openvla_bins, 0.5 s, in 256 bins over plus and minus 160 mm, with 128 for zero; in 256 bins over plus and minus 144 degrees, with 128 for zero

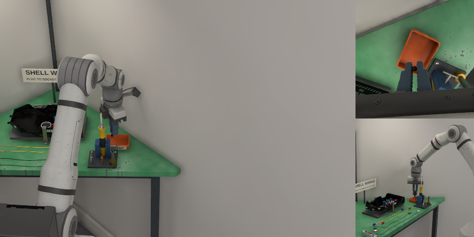R -227 43 2112, -4 78 62, 51 55 -66, 7. Camera 1409, 3 -79 -62

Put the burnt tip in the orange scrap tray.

127 142 138 128 128 128 0
